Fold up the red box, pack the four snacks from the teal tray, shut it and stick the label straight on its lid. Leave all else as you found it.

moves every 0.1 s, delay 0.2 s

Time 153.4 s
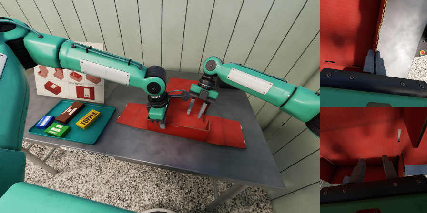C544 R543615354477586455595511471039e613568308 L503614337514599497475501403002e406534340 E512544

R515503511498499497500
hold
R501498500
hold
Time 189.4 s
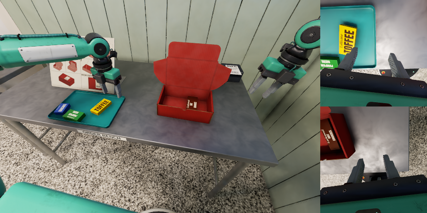C544 R592586352479598505595521476043e646537267 L438601375501600500591499458070e366539314 E512544

L463498499500502501500
L480499500
hold
hold
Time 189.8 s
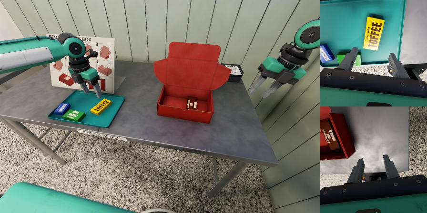C544 R592586353479598505595521476043e647537268 L421601375500600500590500456070e358543306 E512544

hold
hold
hold
L501498499
hold
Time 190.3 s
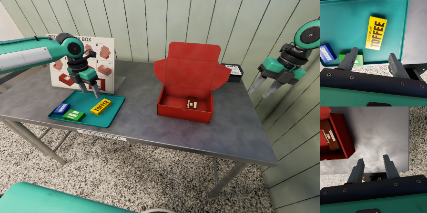C544 R592586352479598505595521476043e646537267 L421601375500600500590500456070e358543306 E512544

L501499499
hold
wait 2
L502508501
L503519504500500500497
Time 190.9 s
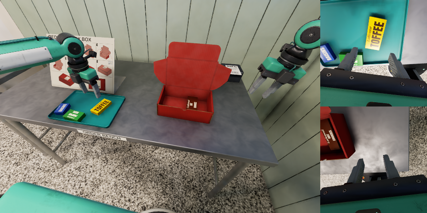C544 R592586352479598505595521476043e646537267 L421601375500600500590500456070e358543306 E512544

L504531508500501500500
L505537509e509506514
L504536506e508505512
L502531503
